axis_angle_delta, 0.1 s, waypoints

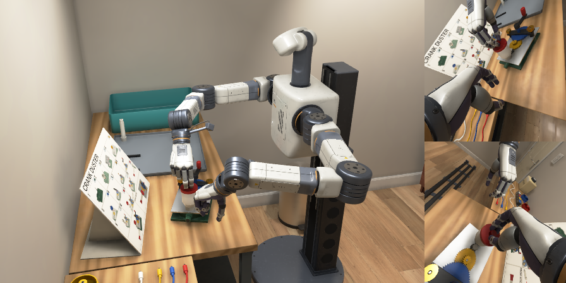R 535 237 145, -2 3 -100, 14 99 3, 9, tips 16 35 123, 23 60 125, 6 59 125, -10 43 56, -22 42 51. L 489 411 132, 0 0 -100, -64 77 0, 40, tips 15 -20 124, 23 -75 125, 6 -75 125, -10 -41 65, -22 -39 59. Base. Camera 677 1453 926, -16 -88 -45, -98 20 -2

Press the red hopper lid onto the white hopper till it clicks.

right position: 0.0 0.1 -0.7; rotation: -0.79 -0.61 0.00 0.5; gripper: 0.0; thumb: 0.1 1.3 -0.4; index: 0.0 -0.6 -0.2; middle: 0.0 -0.7 -0.3; ring: 0.0 0.0 0.0; little: 0.0 0.0 0.0
left position: 0.0 0.0 0.0; rotation: -0.43 -0.27 0.86 0.6; gripper: 4.0; thumb: 0.0 0.0 0.0; index: 0.0 0.0 0.0; middle: 0.0 0.0 0.0; ring: 0.0 0.0 0.0; little: 0.0 0.0 -0.1
base: 0.0 0.0 0.0
